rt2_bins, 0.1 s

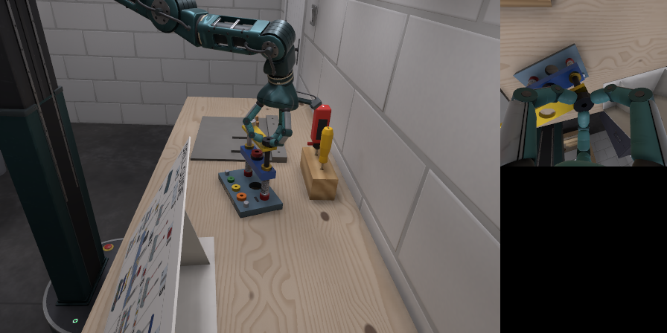R 590 -278 182, -18 -24 -95, -54 -79 30, 25, tips 0 -20 134, 18 10 135, -19 11 136. Base. Camera 500 -1008 547, 6 86 -51, 100 -4 4

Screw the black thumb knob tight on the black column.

0 128 128 128 127 128 88 237 128 128 128 127 128 128 128 128 128 128 128 128
